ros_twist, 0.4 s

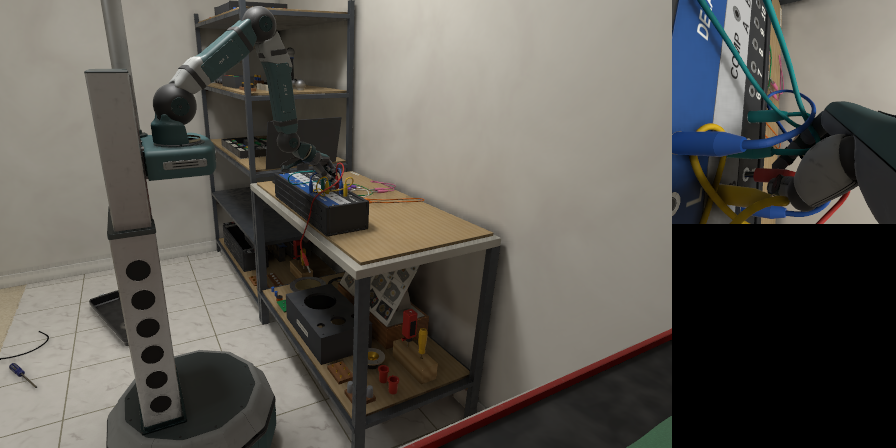R 580 60 929, 51 -38 -77, 70 71 11, 0, tips 11 36 123, 16 57 125, 7 45 63. Base. Camera -73 -1338 1339, 40 85 -35, 91 -42 0

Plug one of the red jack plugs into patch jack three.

twist: {linear: {x: -0.006, y: -0.003, z: -0.002}, angular: {x: 0.00, y: 0.00, z: 0.00}}
gripper: {position: 0.000}
thumb: {thumb_x: 0.000, thumb_y: 0.000, thumb_z: 0.000}
index: {index_x: 0.000, index_y: 0.000, index_z: 0.000}
middle: {middle_x: 0.000, middle_y: 0.000, middle_z: 0.000}
cmd_vel: {linear: {x: 0.000, y: 0.000}, angular: {z: 0.002}}
